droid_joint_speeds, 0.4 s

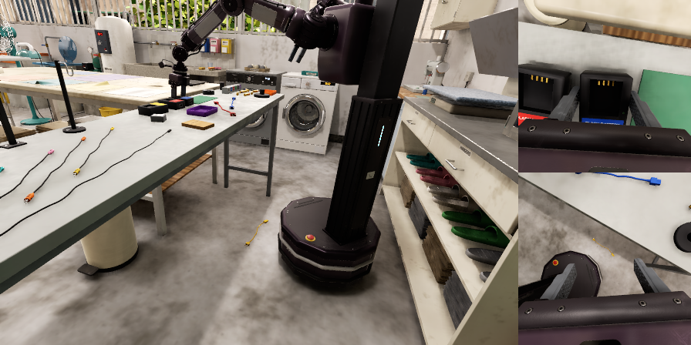R joints 114 22 -82 118 -70 18 -64, 355 86 1029, 8 40 -91, 98 -18 0, 85. L joints -54 128 3 63 -38 36 -26, 496 641 822, 9 10 -99, 75 -67 0, 70. Torso joints 635. Camera -799 895 1051, 79 -44 -43, -46 -88 6

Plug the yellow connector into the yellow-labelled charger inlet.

[-0.01, -0.01, -0.01, 0.01, -0.02, -0.04, 0.08, 0.23, 0.05, 0.01, -0.03, 0.02, -0.02, 0.01, -0.01, 0.31, 0.000]
